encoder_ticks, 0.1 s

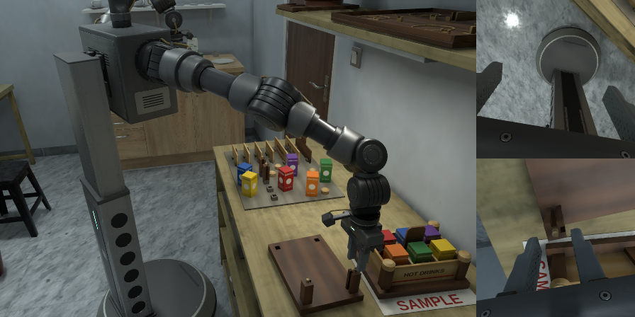R joints 69 81 -116 41 -52 31 85, 242 -841 129, 1 0 -100, 40 92 0, 33. L joints 136 29 -111 144 -59 26 -155, 338 189 421, 0 0 -100, 0 -100 0, 110. Torso joints 868. Base. Camera -393 -1201 770, 53 71 -46, 79 -61 -2
2832,2970,724,2513,1457,2405,3018,33,3597,2375,783,3685,1379,2339,282,110,868,0,0,2048

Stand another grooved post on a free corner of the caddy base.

2938,3012,747,2576,1346,2312,2953,36,3596,2375,783,3684,1379,2339,281,110,868,0,0,2048
